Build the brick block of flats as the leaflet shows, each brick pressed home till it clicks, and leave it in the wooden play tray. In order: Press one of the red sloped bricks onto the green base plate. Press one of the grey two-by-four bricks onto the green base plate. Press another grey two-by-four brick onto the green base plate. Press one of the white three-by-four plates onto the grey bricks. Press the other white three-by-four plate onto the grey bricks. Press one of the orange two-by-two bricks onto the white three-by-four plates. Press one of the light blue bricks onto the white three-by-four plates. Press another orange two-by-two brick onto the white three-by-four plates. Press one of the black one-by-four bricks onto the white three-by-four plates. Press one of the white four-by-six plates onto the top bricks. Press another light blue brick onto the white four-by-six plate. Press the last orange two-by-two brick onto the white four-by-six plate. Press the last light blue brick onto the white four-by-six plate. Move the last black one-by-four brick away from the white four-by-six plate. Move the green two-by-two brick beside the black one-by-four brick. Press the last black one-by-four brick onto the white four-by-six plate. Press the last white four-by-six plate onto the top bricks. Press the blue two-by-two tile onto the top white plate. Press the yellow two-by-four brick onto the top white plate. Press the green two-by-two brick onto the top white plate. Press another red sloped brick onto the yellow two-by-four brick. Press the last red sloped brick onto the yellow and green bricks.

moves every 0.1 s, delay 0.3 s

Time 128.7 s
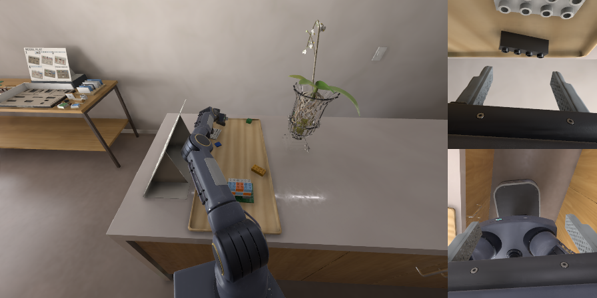C544 R602562234500600500525500403110e557536179 L494656482526558577405500532076e475608359 E576544

L500513499
L500506499
hold
L499499498
L499499498500500500460
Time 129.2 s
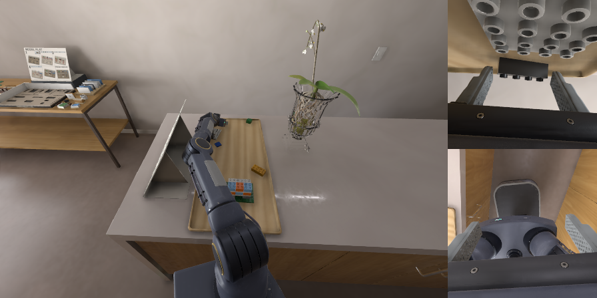C544 R602562234500600500525500403110e557536179 L494665482526558577405500532076e476613360 E576544

L499499499500500500460
L500499499500500500460
hold
hold
L499499498501500500460
L499498499501500500490
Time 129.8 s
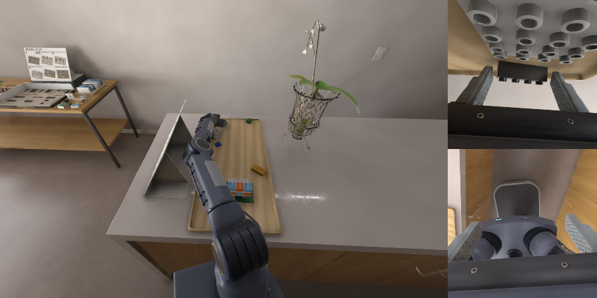C544 R602562234500600500525500403110e557536179 L494665482526558577405500532076e476614360 E576544

L499498499500500500490
L500499499500500500490
hold
L500497498
L500486498
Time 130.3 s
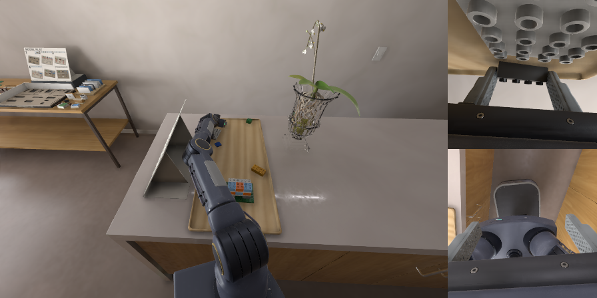C544 R602562234500600500525500403110e557536179 L494665482526558578405500532064e475614360 E576544

L501475497
L511478486
L522487472
L529493462500501500500
L533497457
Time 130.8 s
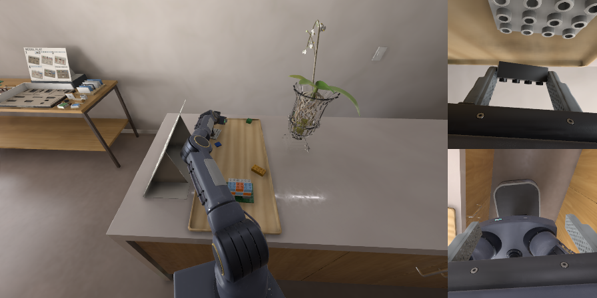C544 R602562234500600500525500403110e557536179 L494660481526557578405500532064e475609359 E576544

L535499454499502499500
L536499454
L535500454e525461490
L535501455500501500500e522469491
L532501458e515478492
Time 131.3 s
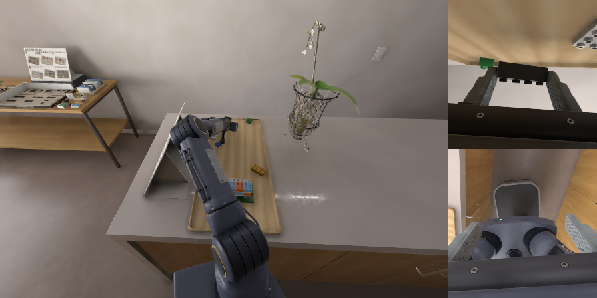C544 R602562234500600500525500403110e557536179 L510657462527557577406500533064e474584351 E576544

L529501463e510486493
L523502471500501500500e505493496
L516504479e501499500
L509512489e495509505
L503518496e490518509
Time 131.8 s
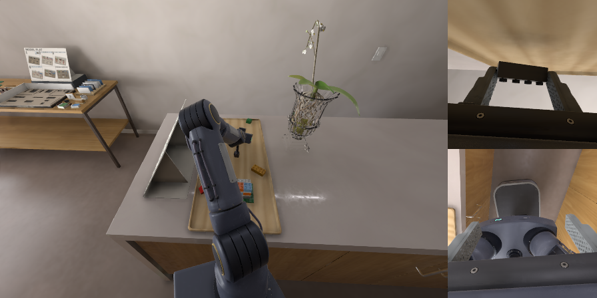C544 R602562235500600500525500403110e557536179 L529658437528557577406500534064e483568346 E576544

L500516499e489517508
L499510499e492512505
L499504499e496506502
Le498503501
hold
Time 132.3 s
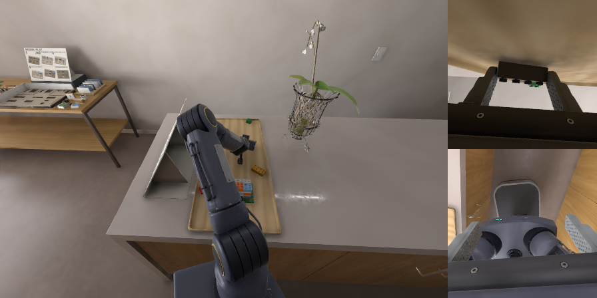C544 R602562235500600500525500403110e557536179 L533665433529557577406500535064e481573349 E576544

hold
L499500498500500500510
L499497498500500500508e497500498
L499486498e496493494
L499475502e499486491
L502477517500501501500e508491497
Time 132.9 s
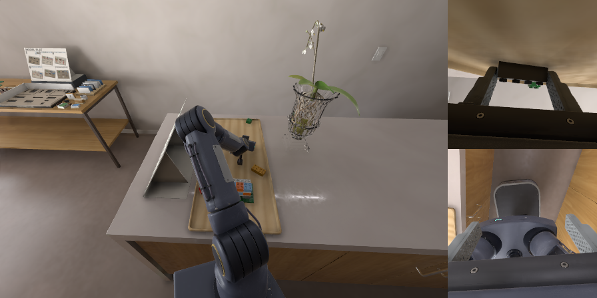C544 R602562235500600500525500403110e557536179 L533666434529557577406500535064e479575349 E576544

L505484533500502500500e516500507
L507491539500503500500
L505495539500503500500
L504496535500502500500
L502496521500501500500
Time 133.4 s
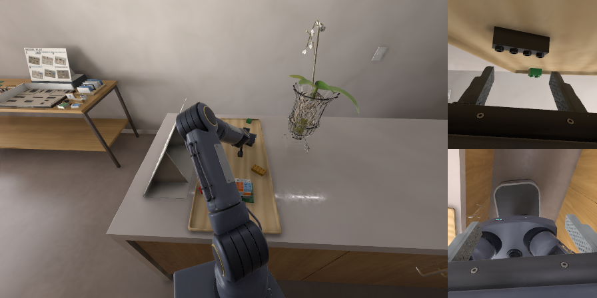C544 R602562235500600500525500403110e557536179 L534657442530557576407500536072e482572349 E576544

L501497505
hold
Le495504500
hold
hold
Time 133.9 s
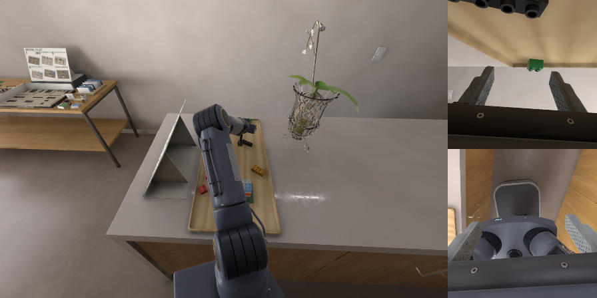C544 R602562234500600500525500403110e557536179 L536656456532558575408500539072e490576354 E576544

L499499499e495503500
Le494505501
hold
Le491506501
Le485510501
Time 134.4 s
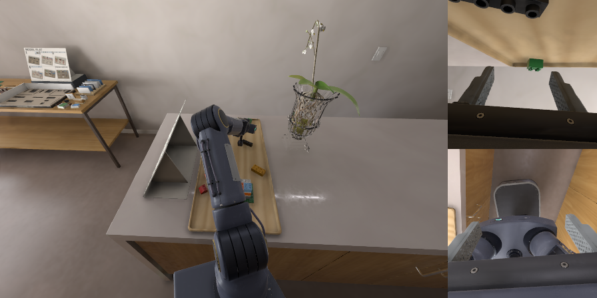C544 R602562235500600500525500403110e557536179 L536656456532558575408500539072e489577354 E576544

Le483513501
Le481517501
Le479521501
Le478524501
L500499499501500500469e480526501
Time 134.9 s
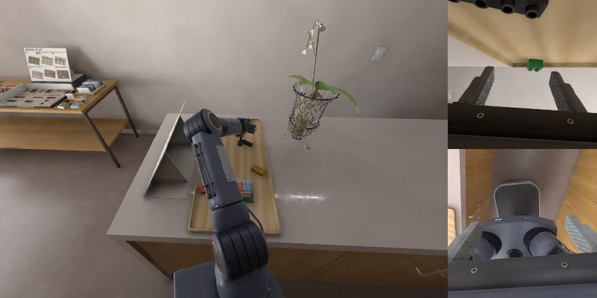C544 R602562235500600500525500403110e557536179 L536656456532558575408500539072e483581354 E576544

L501498514501501500500e494526506
L504497534500502500500e511535516
L508496544500503500500e521542519
L507498544501503500500e528546519
L505499541501503500500e538540516
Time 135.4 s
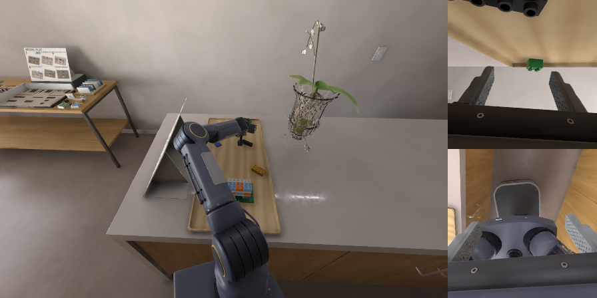C544 R602562235500600500525500403110e557536179 L536656457532558575408500539072e474594356 E576544

L504501535e546532515
L504501527501501500500
L502501515501501500500
hold
hold
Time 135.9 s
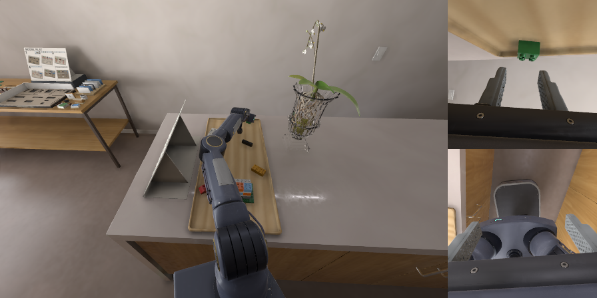C544 R602562234500600500525500403110e557536179 L539656482536558573410500544041e491615365 E576544

hold
hold
hold
hold
hold
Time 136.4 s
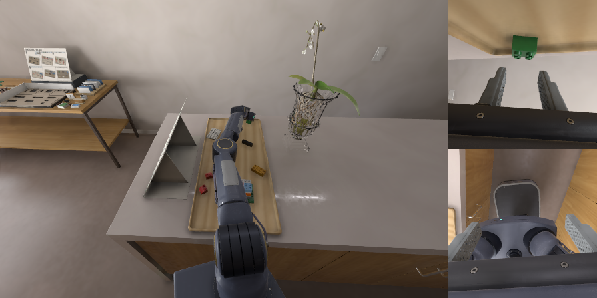C544 R602562234500600500525500403110e557536179 L540656486537557573411500545041e500619366 E576544

hold
L500504499
L500511499
L500517499
L499518499
L499513498
